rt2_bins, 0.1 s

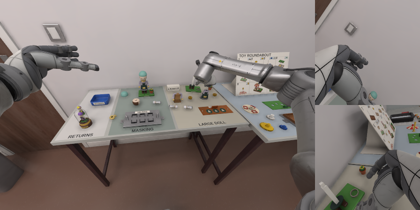R 787 -414 105, 68 2 -73, 1 -100 -2, 37, tips 13 14 134, 17 88 136, 7 47 80, -11 43 71. L 485 157 377, 68 -71 -17, -73 -67 -12, 104, tips 9 10 133, 25 -112 135, 7 -113 135, -11 -113 131. Base. Camera 140 -11 464, 77 -10 -62, -13 -99 0

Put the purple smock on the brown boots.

0 122 122 128 127 123 142 163 128 128 128 128 128 128 128 128 128 128 128 128 128 128 128 128 128 128 0 128 128 128 128 128 128 128 128 128 128 128 128 128 128 128
